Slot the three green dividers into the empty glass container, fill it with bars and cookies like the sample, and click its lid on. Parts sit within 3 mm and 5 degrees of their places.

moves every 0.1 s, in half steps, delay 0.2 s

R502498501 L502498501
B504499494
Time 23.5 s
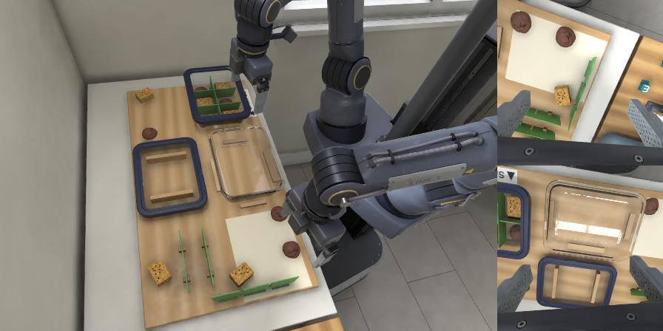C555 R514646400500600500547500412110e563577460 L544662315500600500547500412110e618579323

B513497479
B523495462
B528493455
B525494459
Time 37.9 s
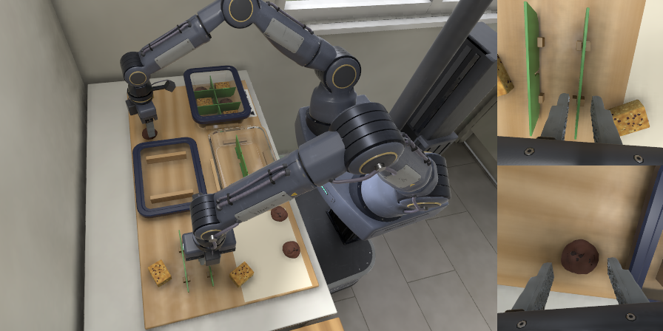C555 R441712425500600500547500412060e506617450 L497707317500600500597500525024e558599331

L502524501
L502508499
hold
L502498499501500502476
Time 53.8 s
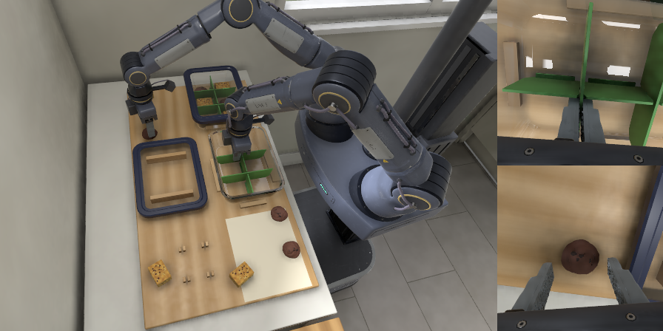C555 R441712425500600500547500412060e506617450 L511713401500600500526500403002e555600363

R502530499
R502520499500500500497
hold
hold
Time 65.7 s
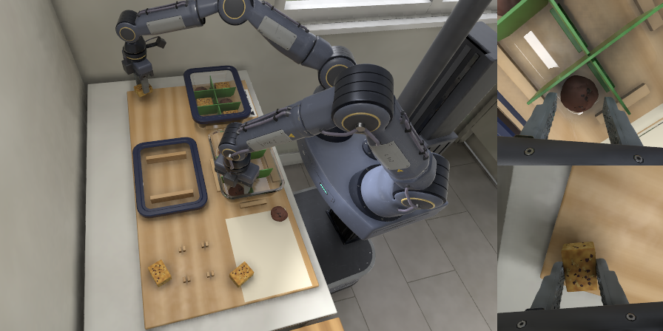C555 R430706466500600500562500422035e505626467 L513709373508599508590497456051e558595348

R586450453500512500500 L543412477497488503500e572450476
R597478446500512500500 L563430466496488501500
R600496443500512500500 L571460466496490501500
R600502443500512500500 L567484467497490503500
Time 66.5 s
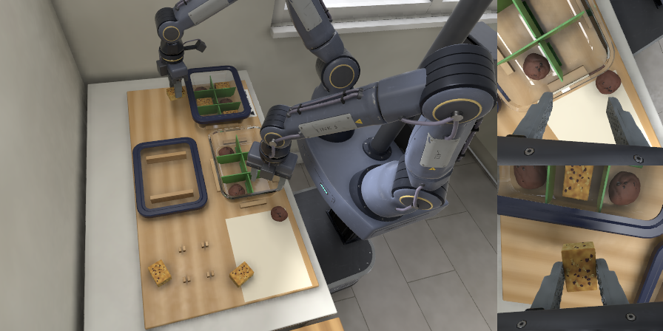C555 R466693445500600500547500412035e529592466 L535689362503600504595499469060e587577339

R602504444499512498500 L543584477494488502500
R600504445499512498500 L524588489497490503500
R600504443499512498500 L509574495497492503500
R602504444500512500500 L503550497497494503500
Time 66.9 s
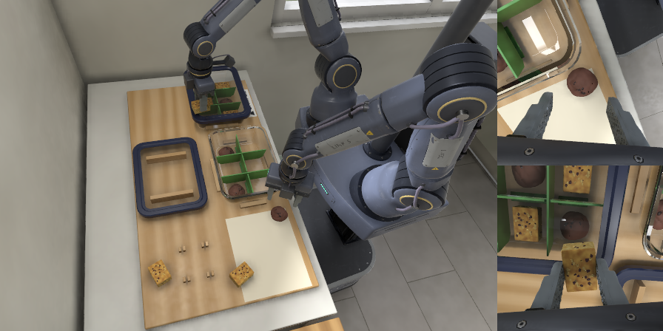C555 R487694434500600500539500408035e539585464 L544705358501600501597499476060e582579342

R604502444500512500500e532482495 L502524499
R602502444500512500500
R598504443498510499500
R591504448498510499500
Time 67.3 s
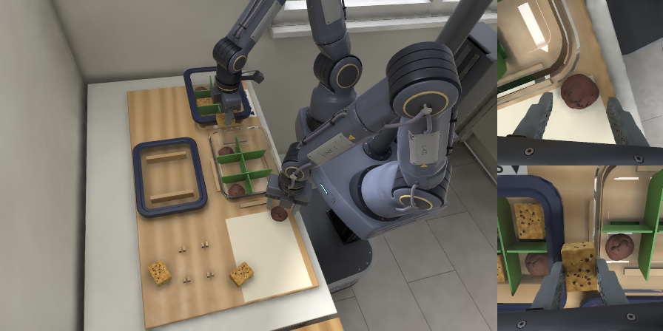C555 R504695424499600500532501405035e544581462 L545712357500600499598500479060e576582346

R571502460499508498500
R550500472500506500500
R527500486500504500500
L502500499
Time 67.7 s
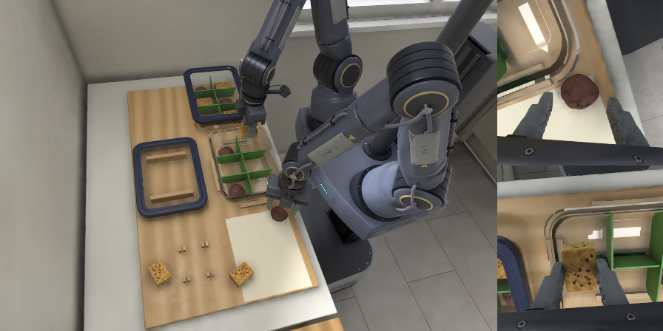C555 R522696414500600500526500403035e549579459 L545712357500600500598500479060e576582346

hold
hold
R502514499
R502530499
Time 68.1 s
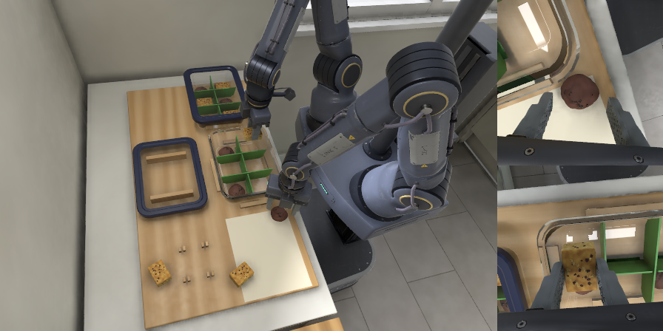C555 R523696413500600500525500403035e549579459 L545712357500600500598500479060e576582346

R502546499
R500552500 L500502500500500500497
R502554499 L500512500500500500496
R502550499 L500526500
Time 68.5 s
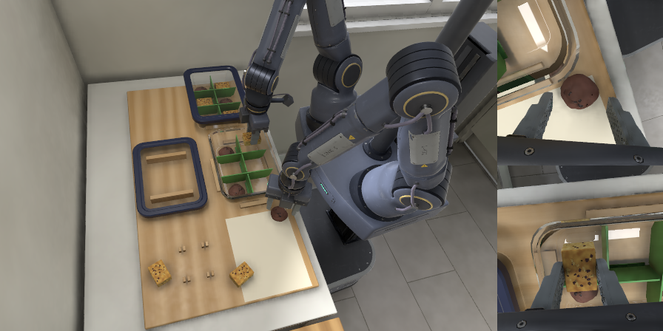C555 R523703413500600500525500403035e544580455 L545712357500600500598500479060e576582346

R502538499 L500534500
R502528501 L502532499
R502516501 L502520499
hold
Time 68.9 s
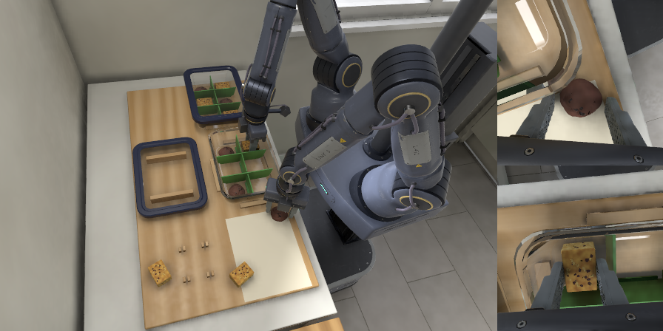C555 R523713413500600500525500403035e535585447 L544718357500600499598500479056e569586348

hold
R502500499500500500506 L502500501502498499497
L502500501502498499496
L502500499500500500500
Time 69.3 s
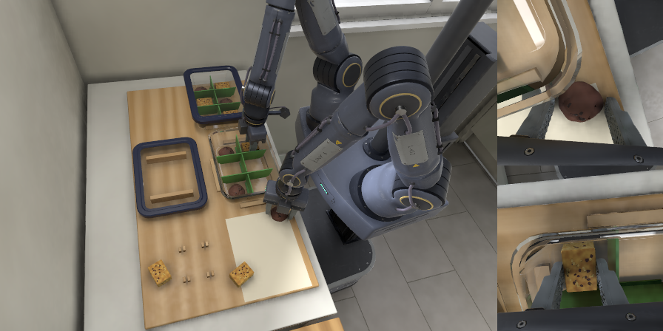C555 R523714413500600500525500403035e535585446 L544719357500600500598500479056e569586349

hold
hold
L502500499500500500497
hold
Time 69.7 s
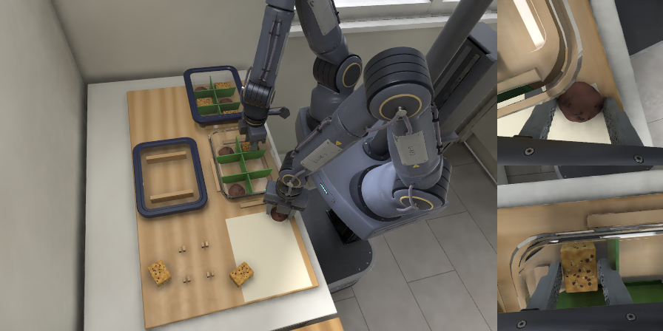C555 R523714413500600500525500403041e534585446 L544719357500600500598500480053e568586348

L502500499500500500497
hold
hold
R502498499
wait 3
R502480499
R502462499500498500500 L502496499
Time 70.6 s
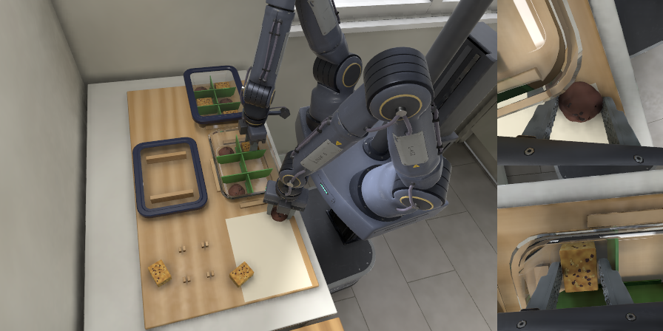C555 R523714413500600500525500403041e535585446 L544719357500600500598500479049e568586348

R501444502500490500500 L502484501
R496438501500482500500 L501468502500502500500
R485432500500472500500 L500442500501506502500
R473438502500464500511 L500418500499508502500
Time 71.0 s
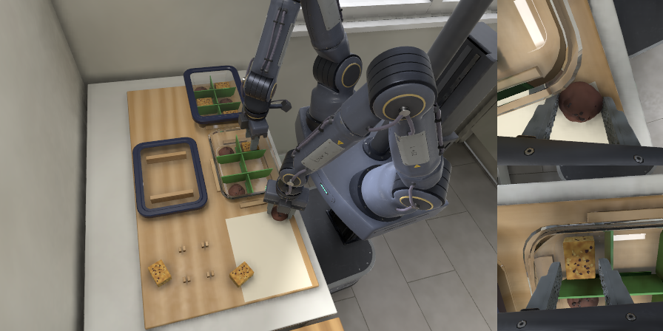C555 R523706413500600500529500404041e539583451 L545717357500600500598500479049e570586348

R455454503500460500500 L500404506499510502500
R441470505500460500500 L493404519499512502500
R431488506500460500500 L483418541499512502500
R431500506500460500500 L475442562498510501500e517494507
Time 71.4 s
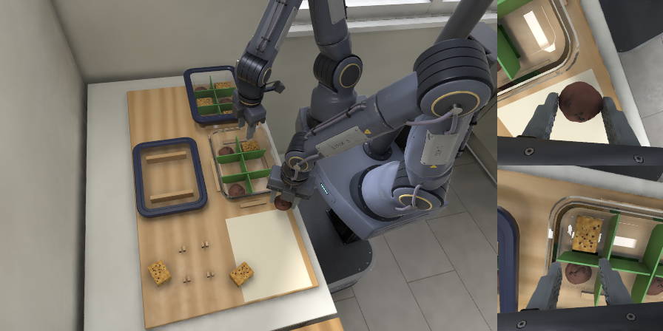C555 R514694414500600500555500417041e545581460 L544698359498600500596502472049e588576342

R429508507500458500500 L466470581498510501500e481504529
R428510505501458502500 L462494591499512502500e460512548
R429510507501458502500 L462510595501512502500e451516561
R430510504501458502500 L462518595501512502500e448522564
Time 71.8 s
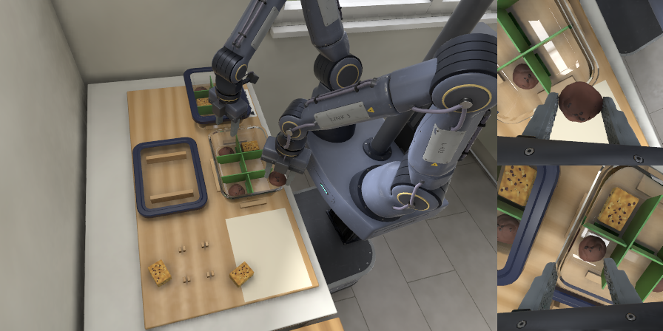C555 R501695415501600499574499433052e540584460 L538690371497600498594502466049e590576345

R430510504500460500500 L464526588501510504500
R433510506500460500500 L469530576499510504500
R430510504501460502500 L478530552
R430510504501460502500 L488528531501506502500
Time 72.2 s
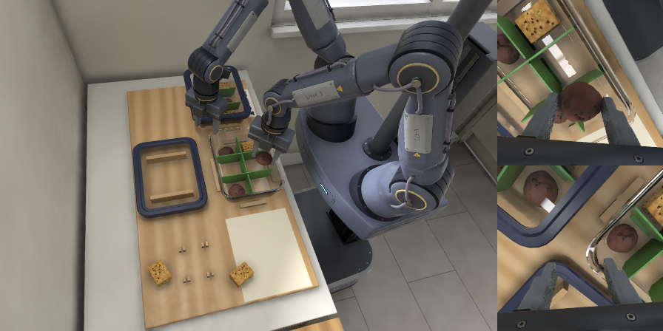C555 R484698416501600500592499460052e528591460 L529696392495600498591504458049e577581361

R430510504501458502500 L497518511
R432510504500458500500
R431512506500460500500
R430516504501460502500
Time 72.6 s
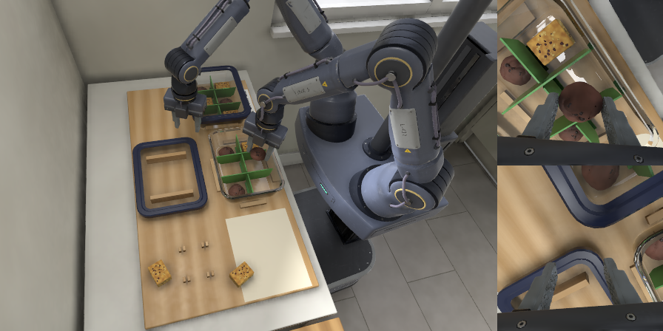C555 R472700417500600500599500485052e522597460 L527700396495600498589504456049e574584365

R437522504501460502500
R444526502501462502500
R461526503500472500500
R480522502498480501500
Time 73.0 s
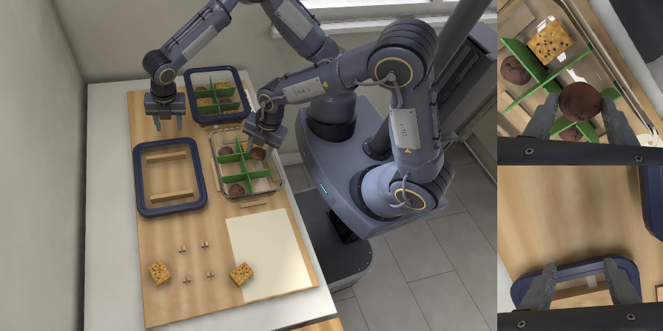C555 R456705418501600500599499516052e512609459 L527700396494600499589504456049e574584364

R494512500
R499502498501496502500
hold
hold
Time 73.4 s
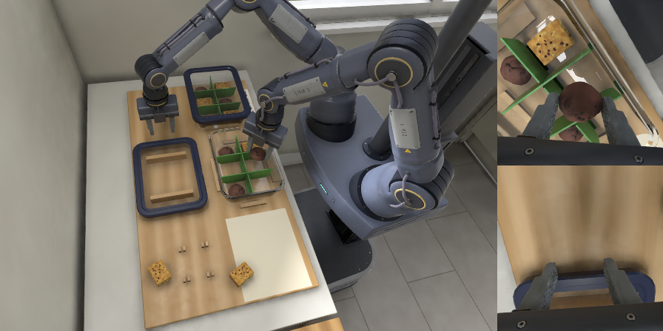C555 R453708419500600500597500525052e510613459 L527700396494600499589504456049e574584364

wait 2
L501514498501494502500
L501530498501490502500
L502546499501492502500
L502552499501496502500
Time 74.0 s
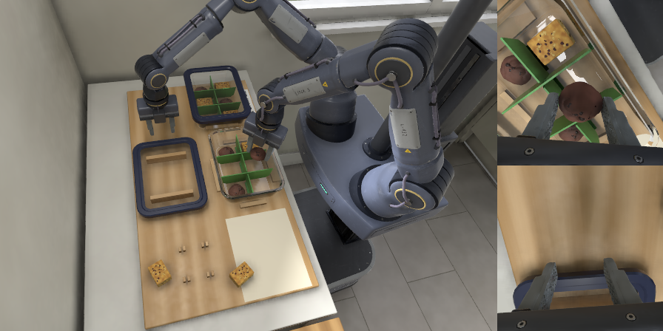C555 R453708419500600500597500526052e510613459 L527700396494600499590505457049e574584365

L503552497
L503548497
L502538499500500500500
L502530499500500500503
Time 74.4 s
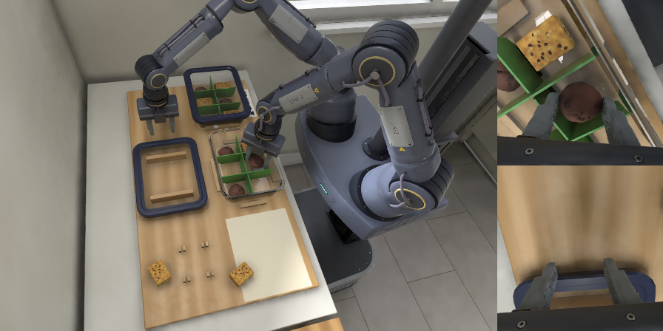C555 R453708419500600500597500526052e510613459 L527712396493600499592506460049e568590371

L502516499
hold
hold
hold
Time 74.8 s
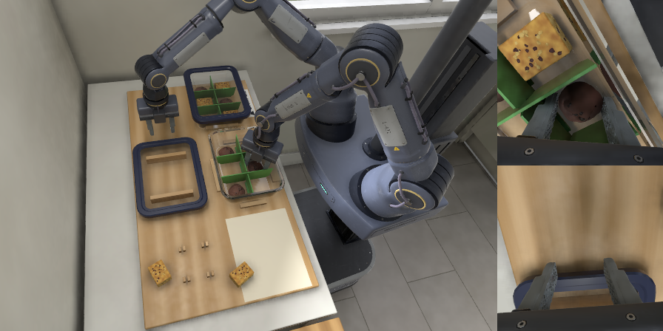C555 R453708419500600500597500526052e510613459 L527717396493600498592505460049e566592373

hold
hold
L502498499
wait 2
L502482499
L502464499
L502444499
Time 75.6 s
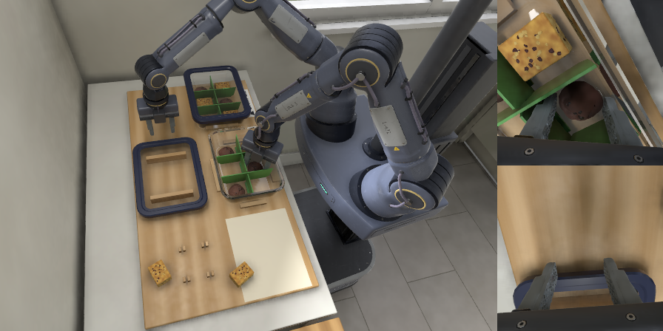C555 R453708419500600500597500526052e510613459 L527717396493600499592505460052e566592373

L504432499
L501414498499506498500
L501404489499510498500e541464448
L498410467499512498500e537468437
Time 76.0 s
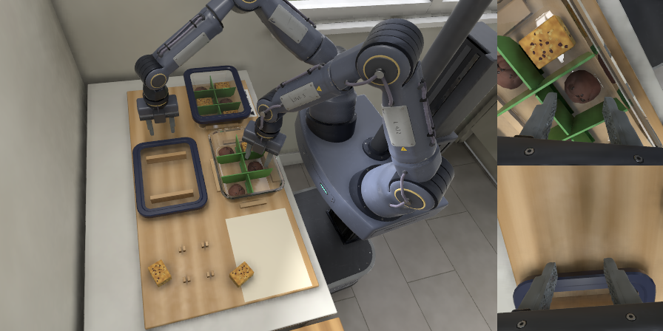C555 R453708419500600500597500526052e510613459 L527703396494600499591505459052e573585367

L495426443499512498500
L492462419499512498500
L491490400499514498500
L490512390499514498500
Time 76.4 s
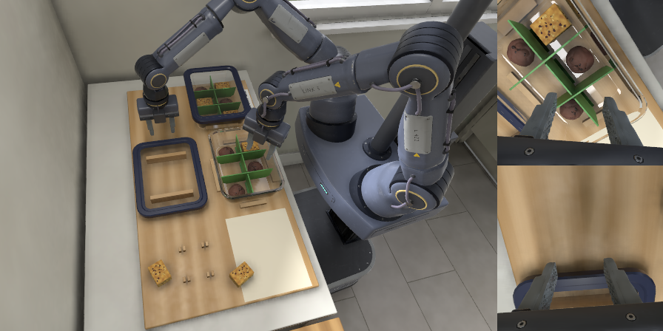C555 R453708419500600500597500526052e510613459 L526688388495600499588504452052e579580357

L491522392499514498500
L491526394499512498500
L491526394499512498500
L489524393499514498500
